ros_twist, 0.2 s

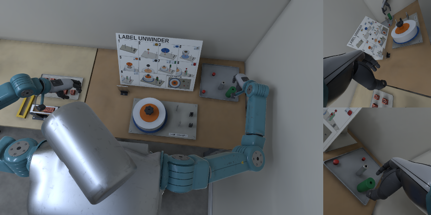R 508 -527 106, 0 0 -100, 100 9 0, 38, tips 15 10 124, 15 83 126, 6 43 74. L 356 257 203, 0 0 -100, -67 75 0, 43, tips 15 -18 124, 21 -76 126, 4 -75 126. Base. Camera 34 -185 1077, 32 3 -95, 10 -100 0

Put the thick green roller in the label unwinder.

right_twist: {linear: {x: 0.002, y: 0.004, z: -0.062}, angular: {x: 0.00, y: -0.02, z: 0.02}}
right_gripper: {position: 0.030}
right_thumb: {thumb_x: 0.000, thumb_y: 0.017, thumb_z: 0.000}
right_index: {index_x: 0.000, index_y: -0.009, index_z: -0.002}
right_middle: {middle_x: 0.000, middle_y: 0.000, middle_z: 0.000}
left_twist: {linear: {x: 0.000, y: 0.000, z: 0.000}, angular: {x: 0.00, y: 0.00, z: 0.00}}
left_gripper: {position: 0.042}
left_thumb: {thumb_x: 0.000, thumb_y: 0.000, thumb_z: 0.000}
left_index: {index_x: 0.000, index_y: 0.000, index_z: 0.000}
left_middle: {middle_x: 0.000, middle_y: 0.000, middle_z: 0.000}
cmd_vel: {linear: {x: 0.000, y: 0.000}, angular: {z: 0.00}}
